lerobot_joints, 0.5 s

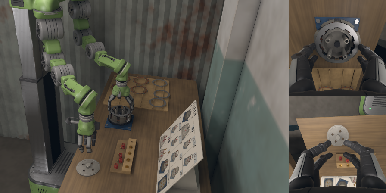R joints 49 5 72 29 131 133 -13, 404 -571 122, 0 0 -100, -8 100 0, 31, tips 18 -24 147, 18 23 146, -18 23 146, -18 -23 146. L joints -44 12 56 32 44 -126 93, 446 -161 73, -1 0 -100, -100 -8 1, 105, tips 19 59 148, 18 -63 148, -18 -66 147, -18 66 147. Torso joints 771. Base. Camera 762 -1493 975, -12 85 -51, 98 18 8
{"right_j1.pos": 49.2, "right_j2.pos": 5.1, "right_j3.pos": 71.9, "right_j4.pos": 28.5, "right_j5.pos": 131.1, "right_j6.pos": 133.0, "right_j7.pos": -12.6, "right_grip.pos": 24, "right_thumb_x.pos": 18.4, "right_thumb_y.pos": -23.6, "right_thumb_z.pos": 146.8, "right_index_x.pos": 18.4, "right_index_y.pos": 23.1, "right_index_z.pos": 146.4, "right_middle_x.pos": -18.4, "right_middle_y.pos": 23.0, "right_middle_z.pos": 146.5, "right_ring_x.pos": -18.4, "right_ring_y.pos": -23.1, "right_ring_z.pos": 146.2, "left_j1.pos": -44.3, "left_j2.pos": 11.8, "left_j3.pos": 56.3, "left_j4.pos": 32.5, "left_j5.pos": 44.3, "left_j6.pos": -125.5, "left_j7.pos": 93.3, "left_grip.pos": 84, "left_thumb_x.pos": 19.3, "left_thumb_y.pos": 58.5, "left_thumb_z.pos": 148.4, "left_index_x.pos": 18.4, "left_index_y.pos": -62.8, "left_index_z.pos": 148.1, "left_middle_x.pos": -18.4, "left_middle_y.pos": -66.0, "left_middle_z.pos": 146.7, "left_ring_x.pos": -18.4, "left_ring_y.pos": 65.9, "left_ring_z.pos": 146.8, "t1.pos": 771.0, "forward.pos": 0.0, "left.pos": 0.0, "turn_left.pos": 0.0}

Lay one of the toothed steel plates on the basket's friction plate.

{"right_j1.pos": 49.2, "right_j2.pos": 5.2, "right_j3.pos": 71.8, "right_j4.pos": 28.5, "right_j5.pos": 131.2, "right_j6.pos": 133.0, "right_j7.pos": -12.6, "right_grip.pos": 24, "right_thumb_x.pos": 18.4, "right_thumb_y.pos": -23.6, "right_thumb_z.pos": 146.8, "right_index_x.pos": 18.4, "right_index_y.pos": 23.4, "right_index_z.pos": 146.5, "right_middle_x.pos": -18.4, "right_middle_y.pos": 23.4, "right_middle_z.pos": 146.6, "right_ring_x.pos": -18.4, "right_ring_y.pos": -23.4, "right_ring_z.pos": 146.3, "left_j1.pos": -44.4, "left_j2.pos": 12.1, "left_j3.pos": 53.3, "left_j4.pos": 33.0, "left_j5.pos": 41.9, "left_j6.pos": -121.9, "left_j7.pos": 91.2, "left_grip.pos": 72, "left_thumb_x.pos": 19.3, "left_thumb_y.pos": 53.5, "left_thumb_z.pos": 149.0, "left_index_x.pos": 18.4, "left_index_y.pos": -56.1, "left_index_z.pos": 149.4, "left_middle_x.pos": -18.4, "left_middle_y.pos": -66.3, "left_middle_z.pos": 146.6, "left_ring_x.pos": -18.4, "left_ring_y.pos": 66.2, "left_ring_z.pos": 146.7, "t1.pos": 771.0, "forward.pos": -0.1, "left.pos": 0.1, "turn_left.pos": 0.0}
